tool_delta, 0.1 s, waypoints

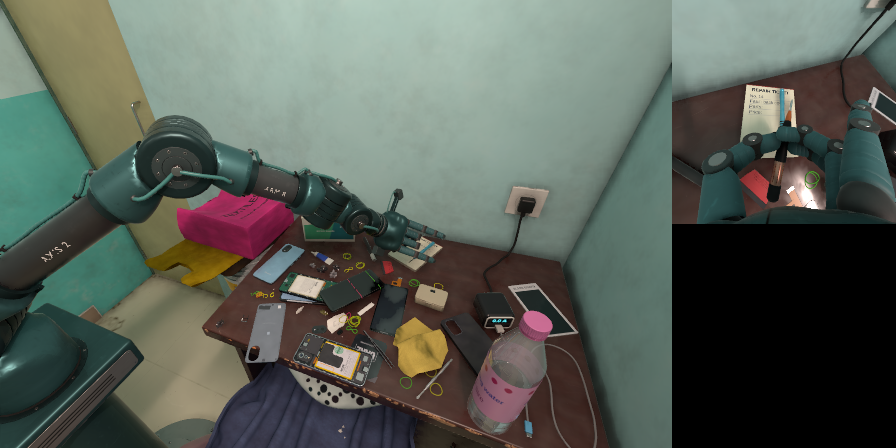R 180 541 661, 66 65 38, 65 -24 -72, 1, tips 0 -13 129, 35 84 143, 12 0 129, -12 12 132, -35 78 145. Camera 621, -3 58 81, 100 5 0

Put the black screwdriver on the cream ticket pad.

R512490512508503493499t500506497i500506496m500500500r500494497l500501500
